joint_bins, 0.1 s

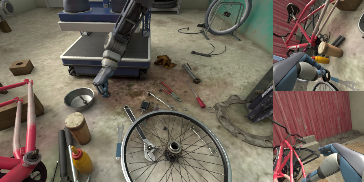R joints 59 51 -11 127 -71 -83 73, 535 -417 411, 68 61 -41, 71 -69 15, 81, tips 13 -10 103, 18 89 104, 3 90 105, -11 90 102. L joints 32 74 32 124 -4 -48 -70, 653 99 201, 25 17 -95, -79 60 -10, 0, tips 14 -33 105, 14 -42 105, 5 -37 55, -8 -35 49. Torso joints 36. Camera 1055 269 598, -74 -6 -67, -8 100 -1

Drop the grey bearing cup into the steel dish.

128 128 128 128 128 128 128 255 128 128 128 128 128 128 128 128 128 128 128 128 122 133 128 132 125 119 127 0 128 129 128 128 128 128 128 128 128 128 128 128 128
